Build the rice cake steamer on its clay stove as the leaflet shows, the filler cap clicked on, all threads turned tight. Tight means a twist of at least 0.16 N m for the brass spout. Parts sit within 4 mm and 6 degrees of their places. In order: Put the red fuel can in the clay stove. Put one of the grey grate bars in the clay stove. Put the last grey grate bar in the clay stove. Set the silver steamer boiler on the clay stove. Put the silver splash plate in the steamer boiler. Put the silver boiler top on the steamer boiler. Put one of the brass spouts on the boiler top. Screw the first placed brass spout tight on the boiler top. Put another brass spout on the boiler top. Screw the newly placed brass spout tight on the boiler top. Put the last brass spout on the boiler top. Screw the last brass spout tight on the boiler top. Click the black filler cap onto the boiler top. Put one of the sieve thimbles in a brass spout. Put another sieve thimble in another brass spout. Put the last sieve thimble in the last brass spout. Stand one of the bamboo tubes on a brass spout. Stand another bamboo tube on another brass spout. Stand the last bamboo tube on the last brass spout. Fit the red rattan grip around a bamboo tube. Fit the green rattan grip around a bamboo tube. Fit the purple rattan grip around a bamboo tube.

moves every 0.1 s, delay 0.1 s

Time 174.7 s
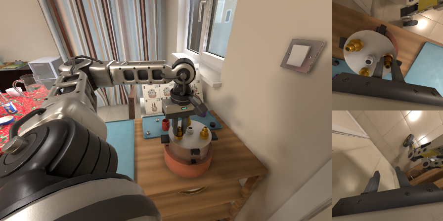C533 R595576164500600500403500524044e547530111 L512581340500600500402500483020e440531344 E555533

L500502500500558500500
L500502500500557500500
L500502500499557500500
L500502500499558500500
L500502500499558500500e499498499
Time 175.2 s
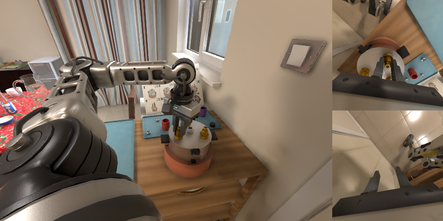C533 R595576164500600500403500524044e547530111 L511581340499600500437500577020e440531344 E555533

L500502500499558500500
L500502500499558500500
L500502500499557500500
L500502500499557500500
L500502500499557500500
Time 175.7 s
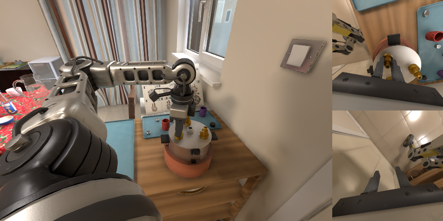C533 R595576164500600500403500524044e547530111 L511581340499600500547500588020e440531344 E555533

L500502500499557500500
L500502500499558500500
L500502500499558500500e499496498
L500502500499557500500
L500502500499557500500
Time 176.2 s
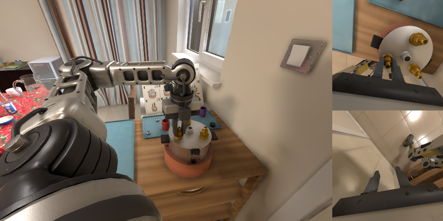C533 R595576164500600500403500524044e547530111 L512581340500600500600500502020e440531344 E555533

L500502500499557500500
L500502500499557500500
L500502500499558500500
L500502500499558500500
L500502500499556500500
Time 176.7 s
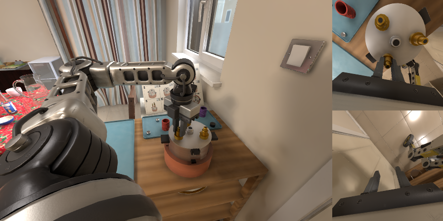C533 R595576164500600500403500524044e547530111 L512581340500600500559500419020e440531344 E555533

L500502500500540500500
L500502500500518500500
hold
hold
L500500500500500500500
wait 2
